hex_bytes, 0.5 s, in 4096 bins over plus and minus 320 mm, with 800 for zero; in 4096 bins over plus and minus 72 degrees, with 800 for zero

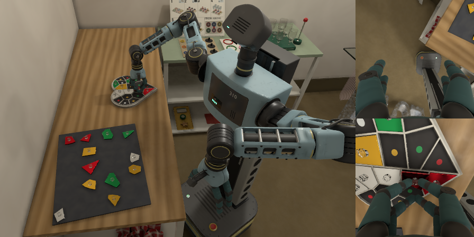R -182 949 1204, 2 100 -7, 97 0 25, 9, tips 19 -12 130, 19 13 130, -19 6 128, -19 -5 128. L 122 710 426, 0 100 0, -59 0 81, 112, tips 19 66 131, 19 -66 131, -19 -66 131, -19 66 131. Base. Camera 995, 3 70 72, 100 -4 0

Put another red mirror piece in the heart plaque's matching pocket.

8077FF8357FF8007F8FFF800800800800800800800800800800800800800800800800800800000800800800800800800800800800800800800800800800
